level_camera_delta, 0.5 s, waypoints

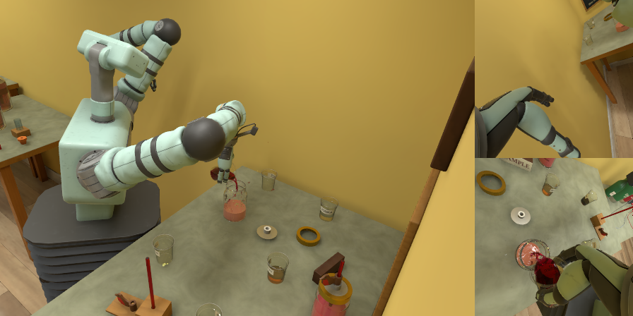R -11 599 921, -4 86 51, -17 50 -85, 44, tips 13 11 104, 18 66 105, 3 68 105. L -377 499 1378, 0 100 0, -98 0 -19, 81, tips 13 10 103, 18 -89 104, 3 -89 105. Camera 759, 2 51 86, 100 -5 0

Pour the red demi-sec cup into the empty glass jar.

R503497498515500527485t501507499i500494500m500497499 L500500500500500500500
